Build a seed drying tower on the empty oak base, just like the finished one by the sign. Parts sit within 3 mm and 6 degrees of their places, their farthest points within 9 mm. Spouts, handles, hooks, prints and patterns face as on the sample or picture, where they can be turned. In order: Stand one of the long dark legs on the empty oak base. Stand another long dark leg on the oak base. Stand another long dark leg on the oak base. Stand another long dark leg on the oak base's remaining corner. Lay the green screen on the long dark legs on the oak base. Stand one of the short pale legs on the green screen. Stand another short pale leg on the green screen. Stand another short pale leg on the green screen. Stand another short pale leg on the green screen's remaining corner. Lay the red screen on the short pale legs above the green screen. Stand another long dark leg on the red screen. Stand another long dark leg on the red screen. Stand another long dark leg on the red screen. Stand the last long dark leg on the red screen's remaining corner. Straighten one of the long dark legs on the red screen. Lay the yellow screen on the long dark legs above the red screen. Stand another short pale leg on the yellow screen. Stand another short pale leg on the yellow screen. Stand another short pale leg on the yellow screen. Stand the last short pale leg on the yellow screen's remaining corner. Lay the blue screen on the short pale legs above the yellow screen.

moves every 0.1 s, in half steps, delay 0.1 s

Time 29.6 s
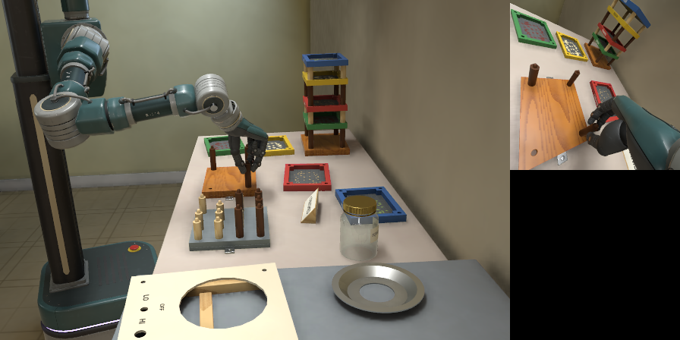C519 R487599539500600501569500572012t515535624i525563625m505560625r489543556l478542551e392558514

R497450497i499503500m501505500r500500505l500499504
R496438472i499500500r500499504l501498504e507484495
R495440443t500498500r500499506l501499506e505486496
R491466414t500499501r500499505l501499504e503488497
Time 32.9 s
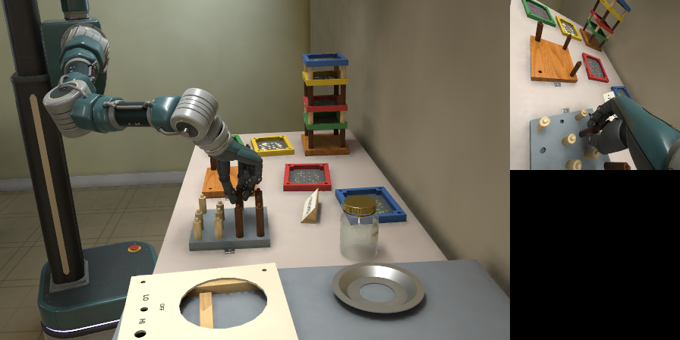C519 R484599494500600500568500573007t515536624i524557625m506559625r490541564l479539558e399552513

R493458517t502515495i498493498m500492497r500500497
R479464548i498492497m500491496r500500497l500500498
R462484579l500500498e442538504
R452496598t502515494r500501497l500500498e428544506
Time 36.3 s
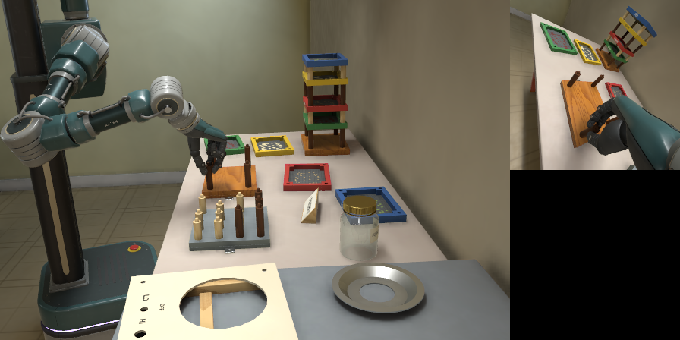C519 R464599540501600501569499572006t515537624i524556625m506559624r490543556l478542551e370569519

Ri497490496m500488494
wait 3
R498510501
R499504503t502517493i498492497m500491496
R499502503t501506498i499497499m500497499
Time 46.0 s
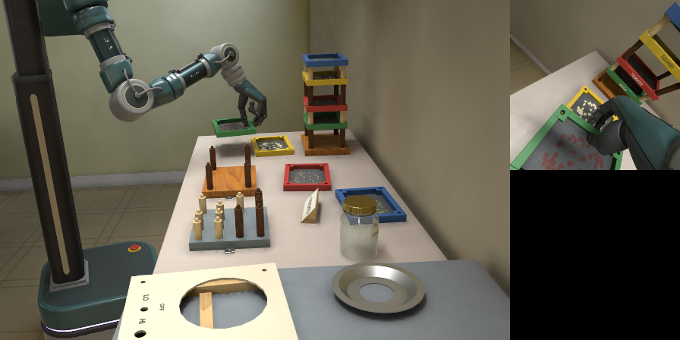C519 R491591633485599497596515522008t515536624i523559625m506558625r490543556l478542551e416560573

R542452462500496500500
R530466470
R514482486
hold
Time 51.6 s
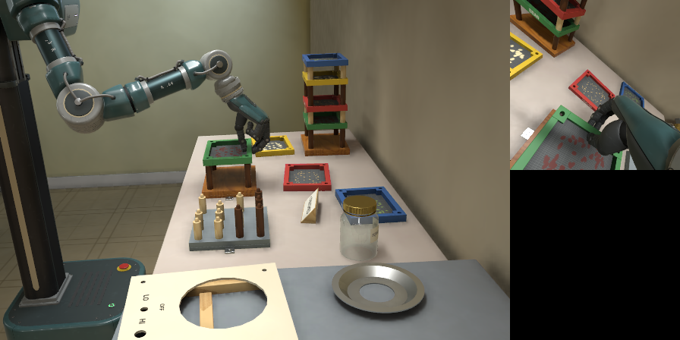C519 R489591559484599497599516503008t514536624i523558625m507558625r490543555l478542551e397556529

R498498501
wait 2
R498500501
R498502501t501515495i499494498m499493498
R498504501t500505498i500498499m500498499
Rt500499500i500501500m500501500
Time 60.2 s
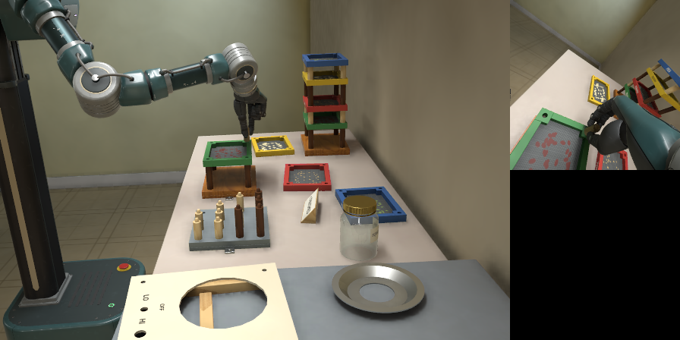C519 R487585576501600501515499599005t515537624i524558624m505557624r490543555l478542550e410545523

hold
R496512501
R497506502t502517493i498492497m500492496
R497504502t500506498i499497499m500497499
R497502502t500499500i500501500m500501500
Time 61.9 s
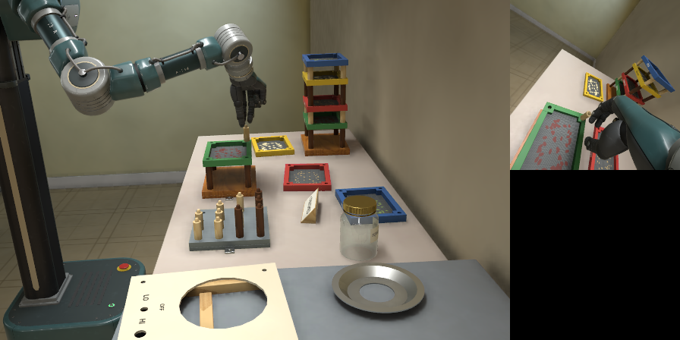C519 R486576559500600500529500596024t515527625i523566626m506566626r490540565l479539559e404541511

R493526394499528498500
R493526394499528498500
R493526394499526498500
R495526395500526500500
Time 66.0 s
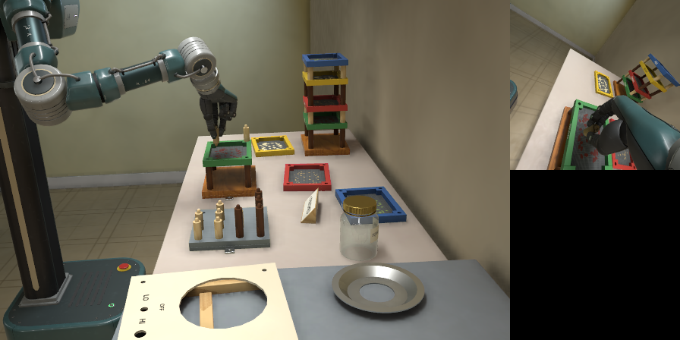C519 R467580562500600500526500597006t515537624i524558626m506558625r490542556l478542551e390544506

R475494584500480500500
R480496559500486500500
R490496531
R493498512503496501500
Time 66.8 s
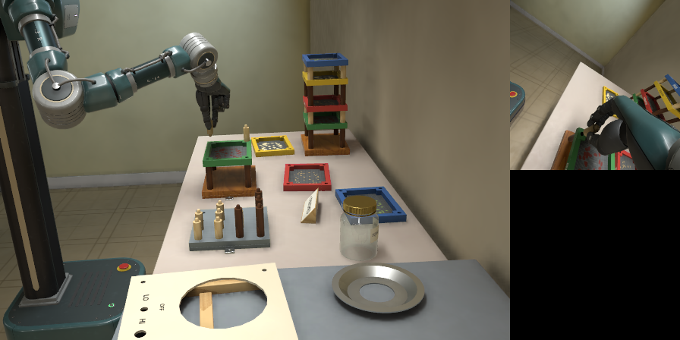C519 R463579575500600500515500599006t515537624i524558626m506558625r490542556l478542551e393547511

hold
R499510503
R501520504
R501524504
R499518503
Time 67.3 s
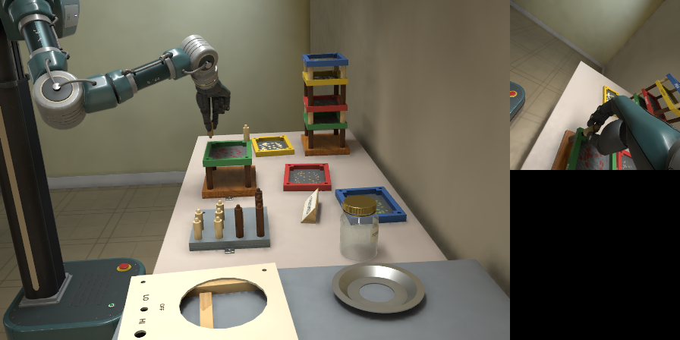C519 R463581575500600500515500599006t515537624i524558626m506558625r490542556l478542551e393548512

R498512501
R498508501
R498508501
R496510501
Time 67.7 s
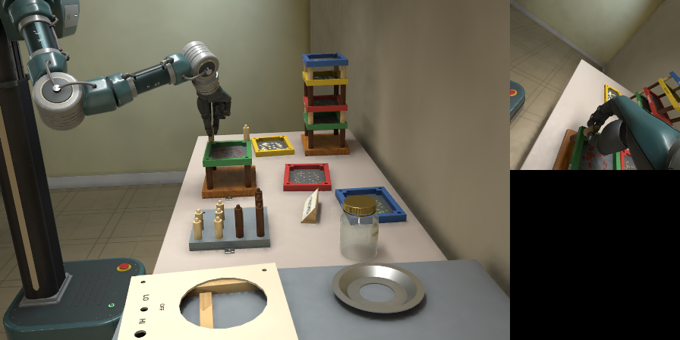C519 R463584575500600500515500599006t515537624i524558626m506558625r490542556l478542551e393548512

R494516499
R493520497
R495518496
hold
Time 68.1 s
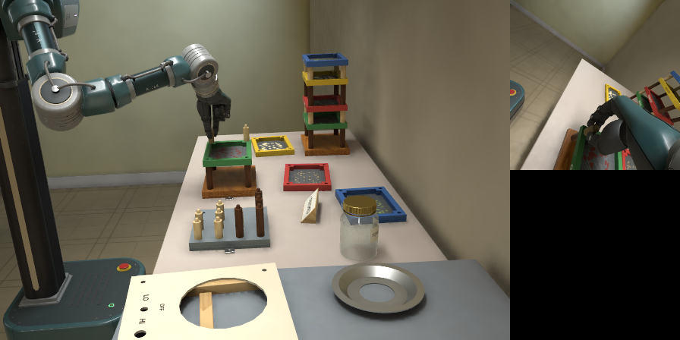C519 R463585575501600501515499599006t515537624i524557626m506558625r490542556l478542551e392548512

hold
hold
Rt505522491i497486494r500501499
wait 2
R496510501
R497504502t503517494i497490496m499492496
R498502501t501506498i499496499m500497499
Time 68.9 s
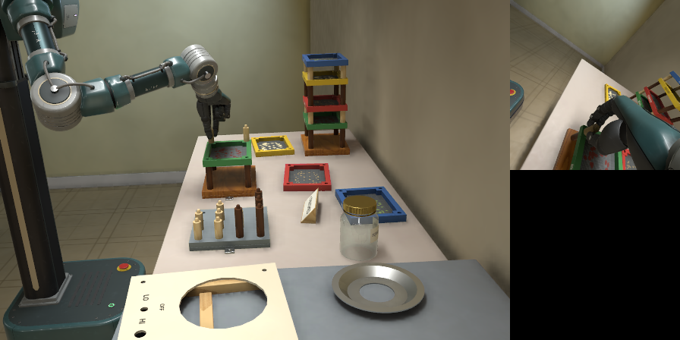C519 R463585575501600501515499599006t516537624i524557625m506558625r490543556l478542551e392548512

R498500501t500499500i500501500m500501500
Rt500499500
R497500502t500498500i500502500m500502500
R497496502t500498500i500502500m500502500
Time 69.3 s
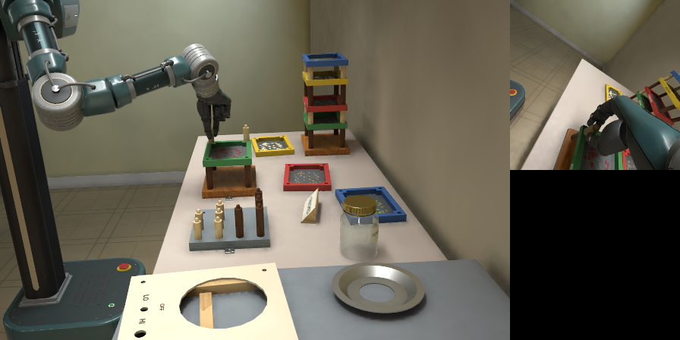C519 R463585575500600500515500599010t515534624i525560626m506559625r490543556l478542551e392548512

R497490502t500494500i500506500m500506500r500499501l500499501
R498468501t500494500i499506500m500507500r500499502
R499448496m500505500r500498506l501498505
R504442471500506500500m500502500r500499504l501499503
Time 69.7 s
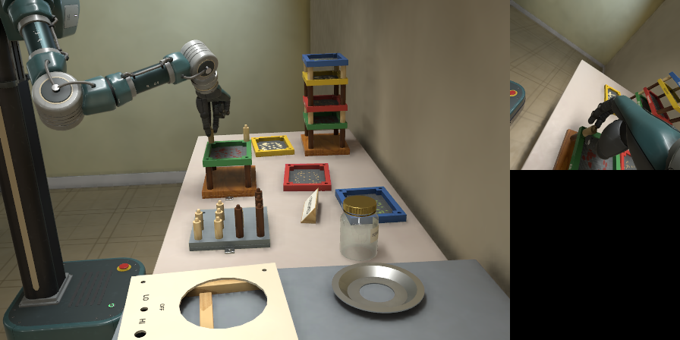C519 R463580575500600500515500599023t515528624i524566626m506566625r490541558l478540553e393547511

R508454440500514500500l500499503
R510486411500520500500r500501504l500499504
R512514396500522500500
R513532387500524500500l501500503e456486467
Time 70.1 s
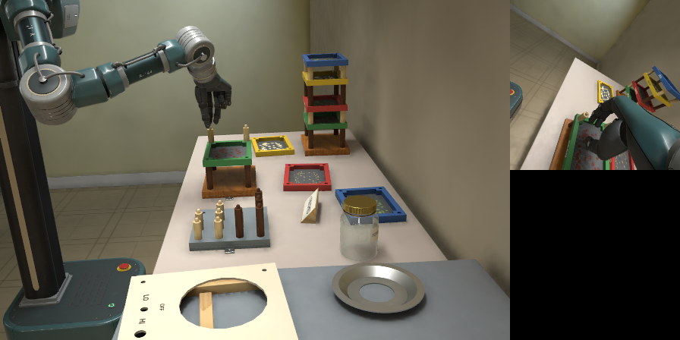C519 R465576559500600501527499596024t515528624i524566626m506567625r490541564l478539558e389542503

R513534387499524498500r500500502e461488474
R515534389499524498500
R513532390497524499500r500499501l500500501
R513532387498526501500
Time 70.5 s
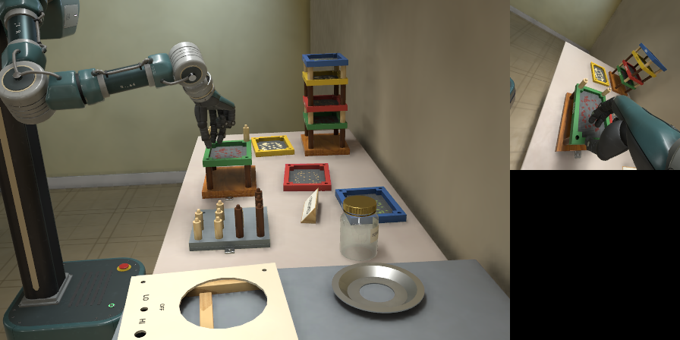C519 R469583536500600500542499591024t515528624i524566626m506567625r490541566l479539559e381540498

R513532390500526500500
R513534390499524498500
R513534390499524498500
R513532390497524499500
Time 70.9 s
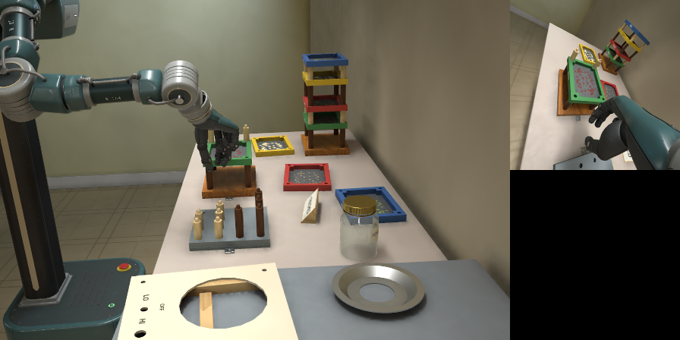C519 R472590514500600501557499582024t515528624i524566626m506567625r490540566l479539560e379538496

R513530395500524500500
R510524414500518500500
R506518438500514500500
R503510469497508499500
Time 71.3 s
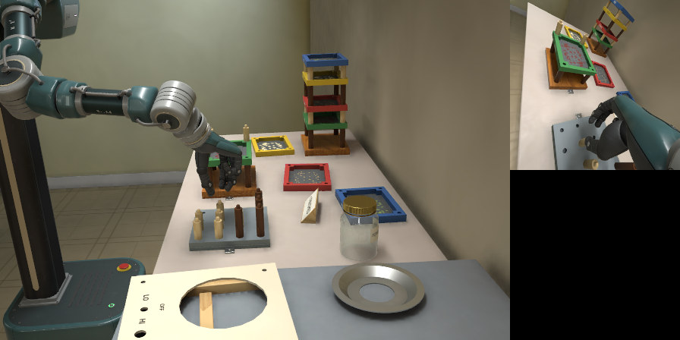C519 R474595496500600501568499574024t515528624i524566626m506567625r490540566l479539560e382537496

R501502490
hold
hold
hold
R498514501
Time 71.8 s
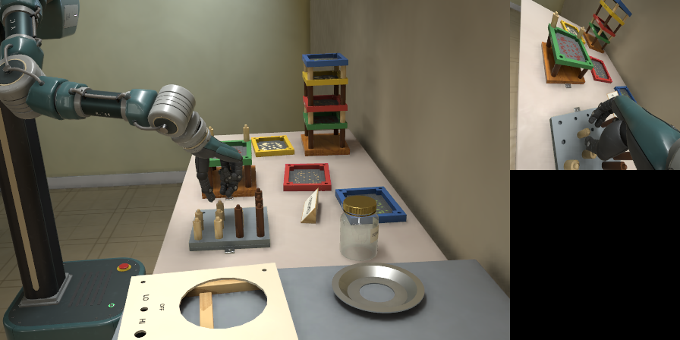C519 R475596494500600500569500572024t515528624i524566626m506567625r490540566l479539560e382537496

R498532501t500501500i500496499m500498500
R497542502t500503500i500494499m500495500
R497536502i500495500
R497522502t500503500i500496500m500495500
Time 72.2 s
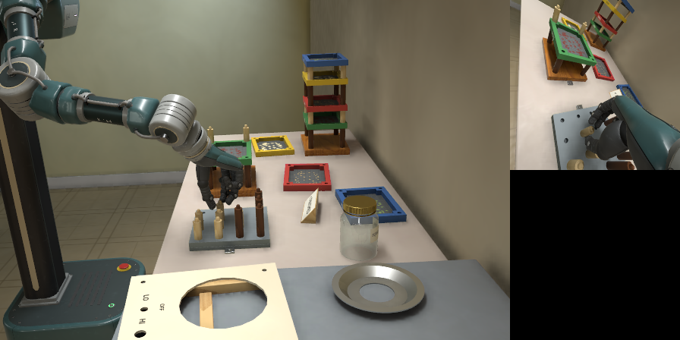C519 R475602494500600500569500572018t515529624i524562625m506563625r490540566l479539560e384539498

Rt500503500i500496500m500495500
Ri500495500m500495500
Rt500503500m500496500
R498496501i500499499m500499499
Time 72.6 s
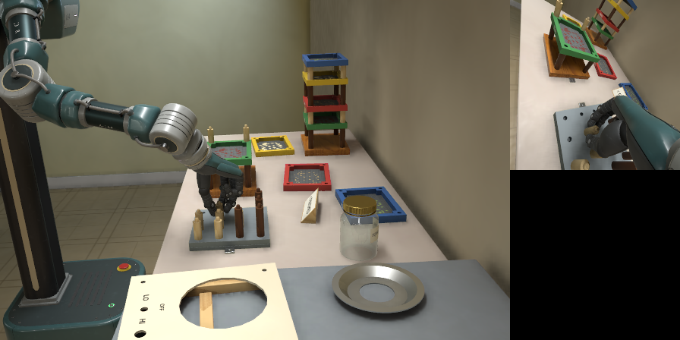C519 R475604494500600500569500573011t515532624i524557625m506558625r490540566l479539560e384539499

R498490501t501513496i499496498m500495497r500500498l500500498
R499472506500498500500t502521492i498492496m499491495r500500497l501500497
R503452515500494500500t503523491i498490496m499489495r500500497
R512444547500482500500t502522491i498488495m499488494r500500497l501501497
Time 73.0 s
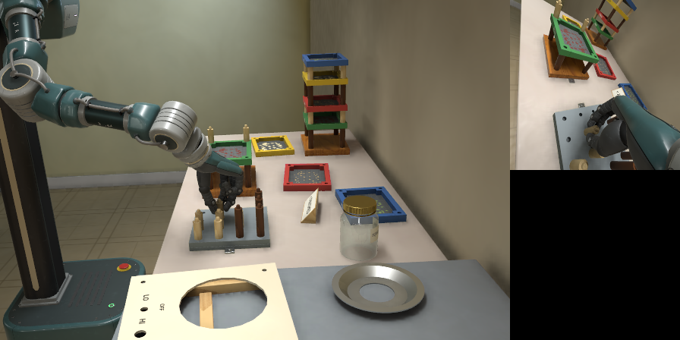C519 R475601494500600500568500573007t516535623i524557625m506558625r490540563l479539558e383538497

R520450580500470500500t502521492i497489496r500500497
R528456602500464500500t501517494i497491497m500489495r500500497l500500498
R527456605500462500500r500500497l500500498
R527456605500460500500t501513495i499492497m500491496l500500498
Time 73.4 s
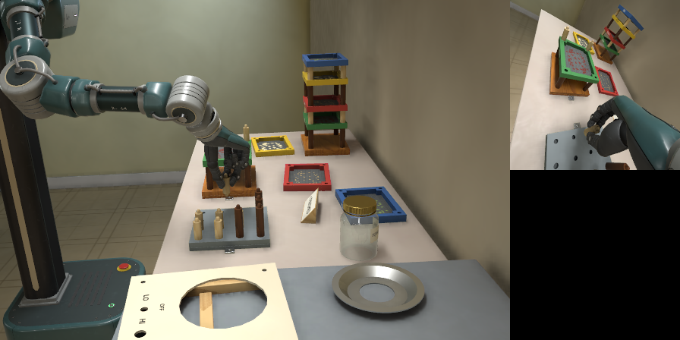C519 R479591510500600500553500585006t516536623i523556625m506558625r490540560l479540555e390538499

R527456605500460500500r500501497l500501498
R529458604502462499500i499493497l500501498
R528458599502464499500
R520466580500470500500
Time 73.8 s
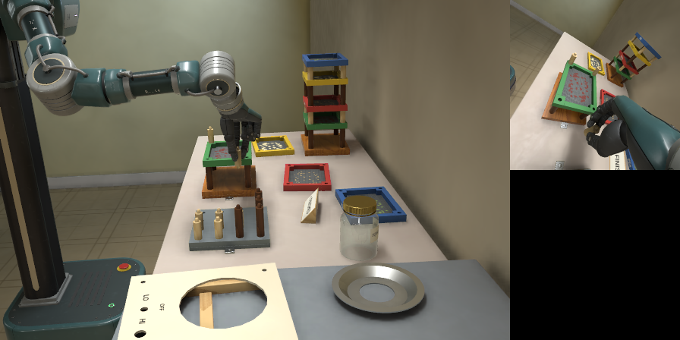C519 R485583530501600500528500596006t515535623i524556624m506558625r490541557l478541552e402538506

R513474559500478500500r499501499l500501499
R505488533501488502500
R502494513
hold
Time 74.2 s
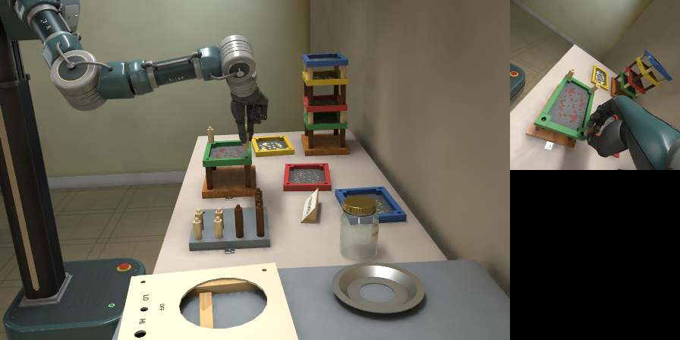C519 R488579540500600500514500599006t516535623i524556624m506558625r490542556l478542551e407537510

hold
hold
hold
R498512501
R498526501
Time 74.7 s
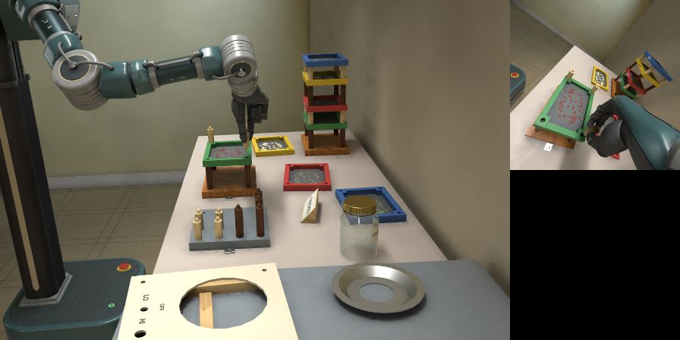C519 R488579540500600500515500599006t516535623i524556624m506558625r490542556l478542551e407537510

R499528503
R499518503
R499510503
R497508502
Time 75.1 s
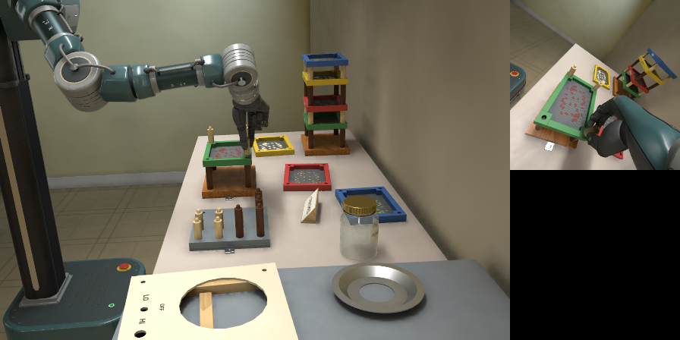C519 R488584540500600500515500599006t516535623i524556624m506558625r490542556l478542551e407538511

R497508502
R494512502t500515495m499490495r500501500
R494520502t501518494i498492498m499489495
R493526500t501520492i498491497m500488494
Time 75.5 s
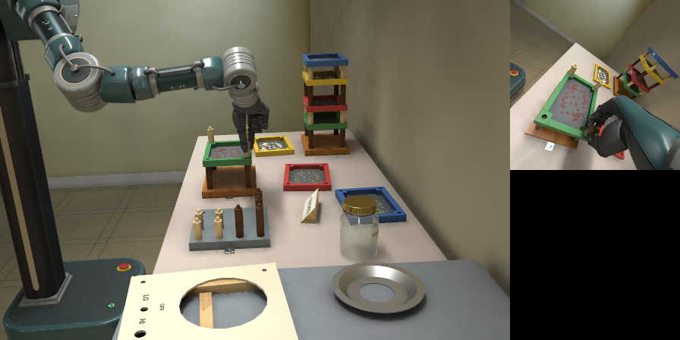C519 R488585541500600500515500599006t515535623i524556624m505557625r490542556l478542551e407539511

Rt502521492i497490496m500488494
R494522499498500501500
Rt502522492m499489495
hold
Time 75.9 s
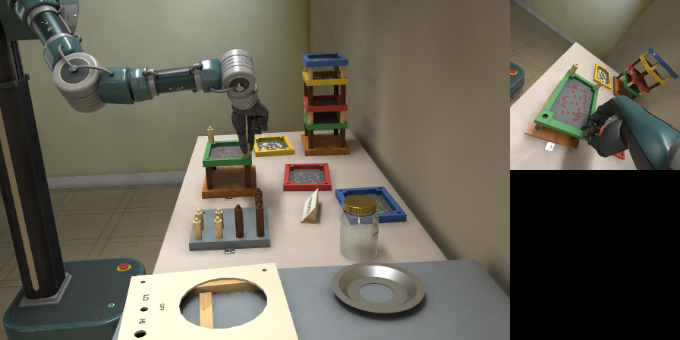C519 R488586541501600501515499599005t515535623i523555624m505557624r490543556l478542551e407539511

hold
R496512501
R498506501t502516494i499493497m500492497
R498504501t501506498i500497499m500497499
R498502501t500499500i500501500m500501500
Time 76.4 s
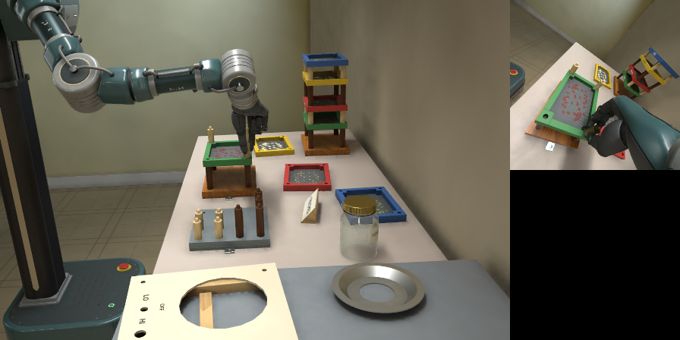C519 R488586541501600500515500599006t515535623i524555624m504557624r490543556l478542551e407539511

R497502502t500499500
R497500502t500498500i499502500m500502500
R497496502t500498500i500502500m500502500
R498488501t500495500i500507500m500506500r500499501l500499501
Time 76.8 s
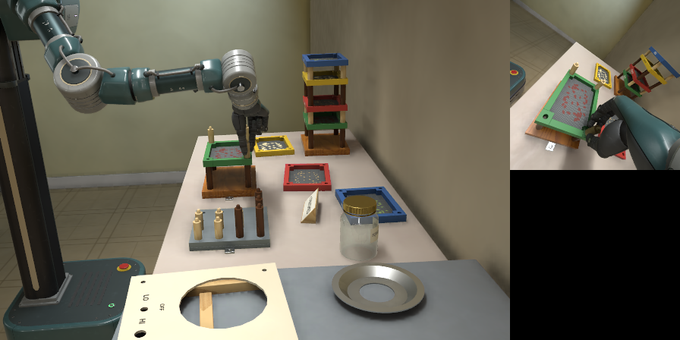C519 R488586541500600500515500599011t515532624i523558625m504559624r490543556l478542551e407539511

R498470501t500495500i500508500m501506500r500499504l500500503
R496452498t500497501i500506501m501505501l500499503
R488444479500506500500m501502501r500499507l501498506
R479452454500514500500
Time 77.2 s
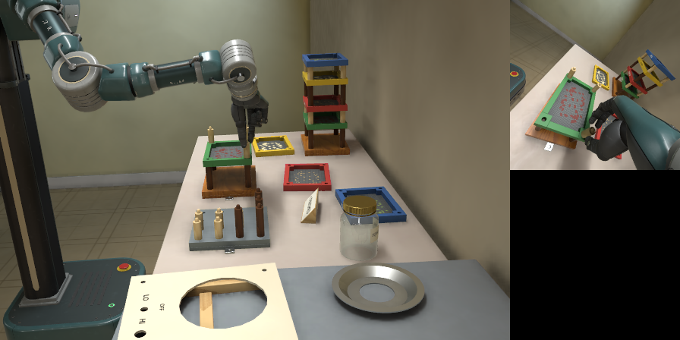C519 R487578539500600500516500599023t515528624i523566625m505566625r490541561l478540555e406537509

R469484429500522500500r500499505l500500503
R462516415500526500500t500499500m501500500r500500502l500500502
R457536408500530500500
R459538407500530500500r500500501
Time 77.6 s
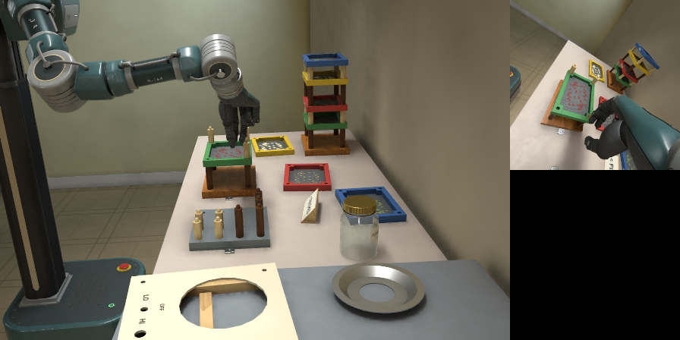C519 R481579523500600500533500595023t515528624i523566625m506566625r490541566l478539559e395536500

R459540407499530498500l501500501
R460538409499528498500
R459538407498528501500
R460538409498528501500
